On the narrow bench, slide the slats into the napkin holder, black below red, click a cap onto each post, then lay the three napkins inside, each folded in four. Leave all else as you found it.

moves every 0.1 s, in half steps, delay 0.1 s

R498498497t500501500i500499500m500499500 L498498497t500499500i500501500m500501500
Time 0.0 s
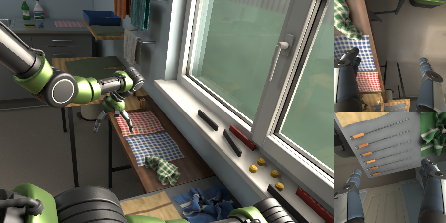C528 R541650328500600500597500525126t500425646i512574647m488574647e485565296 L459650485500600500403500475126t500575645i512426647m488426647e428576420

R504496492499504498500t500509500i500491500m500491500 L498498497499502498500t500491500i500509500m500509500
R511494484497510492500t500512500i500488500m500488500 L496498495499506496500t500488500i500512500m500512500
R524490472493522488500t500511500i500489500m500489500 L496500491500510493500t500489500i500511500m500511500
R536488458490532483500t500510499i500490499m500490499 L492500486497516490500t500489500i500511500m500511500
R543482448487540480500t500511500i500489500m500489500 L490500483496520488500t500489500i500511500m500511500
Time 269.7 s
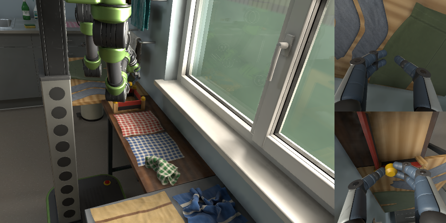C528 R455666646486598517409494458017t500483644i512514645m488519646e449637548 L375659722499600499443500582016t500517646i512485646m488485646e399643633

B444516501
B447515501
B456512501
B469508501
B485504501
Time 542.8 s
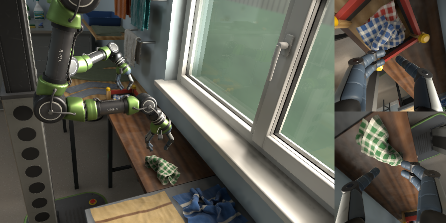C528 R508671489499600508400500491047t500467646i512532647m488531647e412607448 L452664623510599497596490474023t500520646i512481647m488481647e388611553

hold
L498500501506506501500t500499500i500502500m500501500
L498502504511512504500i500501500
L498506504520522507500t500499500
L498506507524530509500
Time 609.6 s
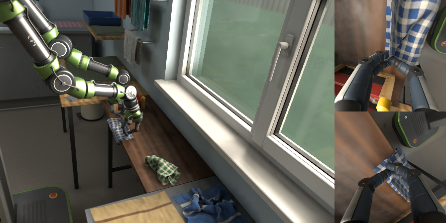C528 R467693543475597503404475509000t500500643i512499644m488508647e403602492 L450693589522597510412524460000t500503644i512497646m488496646e376596576

R507446502499500488500 L500442500506500485500
R508430504498500484500 L503424500508500481500
R509418506497500480500 L504412502509500478500
R513412508497500480500 L507406502510498477500
R519412508497500480500 L514408505510498477500
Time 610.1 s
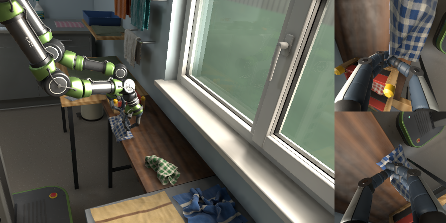C528 R469684544483598502402483509000t500500643i512499644m488508647e399604489 L451682589531594514414534461000t500503644i512497646m488496646e366602573

R527412512497500482500 L519410508512500476500
R534416515498498484500 L527412512510500477500
R539418518499498486500 L531416514510500477500
R543418520499500486500 L536416515510500477500
R544418522499500486500 L536418515510500477500
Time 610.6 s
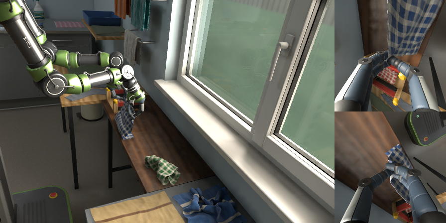C528 R475667547495600500401495509000t500500643i512499644m488508647e397605489 L455665591545587520421549463000t500503644i512497646m488496646e359605572

R546418521498500487500 L538418517510500477500
R546420521498500487500 L538420517509500478500
R547422522498500487500 L539422518510500480500
R550426523499500486500 L543426520510500480500
R558436527499500486500 L550438523510500480500
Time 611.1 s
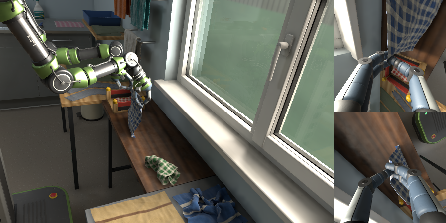C528 R484652551504600499400504509000t500500643i512499644m488508647e402602493 L463649595557578526429562467000t500503644i512497646m488496646e359605572

R567452529498500484500 L558452527510500480500
R575468533498500481500 L564468529508500481500
R576482535498500481500 L564482529508500484500
R556490525 L547490522
L524496512502500493500
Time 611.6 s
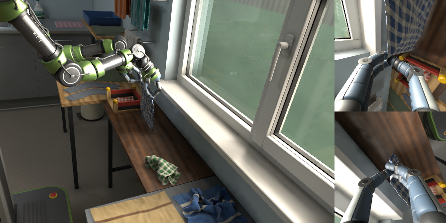C528 R498643557515599498401515509000t500500643i512498644m488508647e409596500 L475640600566569530438573471000t500503644i512497646m488496646e365602573

hold
hold
hold
hold
hold
